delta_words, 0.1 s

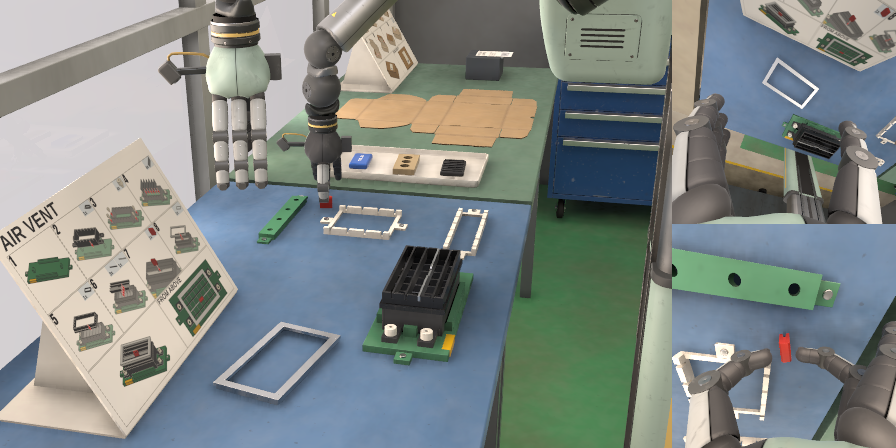R -36 657 1729, 1 100 0, 5 0 100, 24, tips 0 -22 129, 23 103 129, 0 20 131, -23 102 129. L -125 354 1082, 0 100 -1, -6 1 100, 126, tips 0 76 145, 23 -74 147, 0 -74 147, -23 -74 147. Base. Camera 679, -1 38 92, 100 2 0

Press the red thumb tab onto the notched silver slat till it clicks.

R right 1 down 6 tipaway 0t500500500i500500500m500500500r500500500 L near 1 B500500500
